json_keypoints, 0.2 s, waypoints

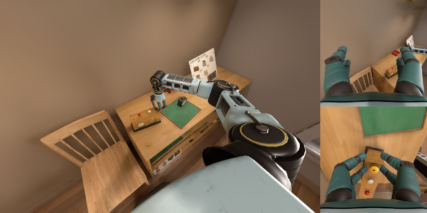R 523 -298 131, 1 0 -100, -100 -6 -1, 30, tips 19 -23 131, 19 23 131, -19 23 131, -19 -23 131. L 436 197 561, 78 -60 -14, -61 -79 -1, 112, tips 19 66 131, 19 -66 131, -19 -66 131, -19 66 131. Base. Head -33 48. Camera 119 -43 673, 55 -37 -75, -55 -83 0
{"right": {"points": [522.0, -298.0, 251.3, 547.4, -296.3, 131.5, 497.9, -299.2, 131.2], "thumb": [18.7, -23.0, 131.1], "index": [18.6, 22.8, 131.1], "middle": [-18.6, 23.4, 130.8], "ring": [-18.6, -23.3, 131.2]}, "left": {"points": [341.4, 269.3, 578.3, 395.4, 144.7, 560.9, 475.8, 249.1, 561.8], "thumb": [18.6, 66.1, 131.0], "index": [18.6, -66.2, 131.0], "middle": [-18.6, -66.2, 131.0], "ring": [-18.6, 66.2, 131.0]}, "base": [0.0, 0.0, 0.000], "head": [-0.584, 0.845]}

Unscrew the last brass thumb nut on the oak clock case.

{"right": {"points": [511.4, -295.1, 250.7, 532.6, -307.5, 130.7, 490.2, -281.4, 130.8], "thumb": [18.7, -22.5, 130.8], "index": [18.6, 22.9, 131.0], "middle": [-18.6, 23.7, 130.7], "ring": [-18.6, -23.2, 131.3]}, "left": {"points": [341.2, 269.2, 578.5, 395.3, 144.7, 561.0, 475.6, 249.1, 561.9]}, "base": [-0.1, -0.1, 0.000]}
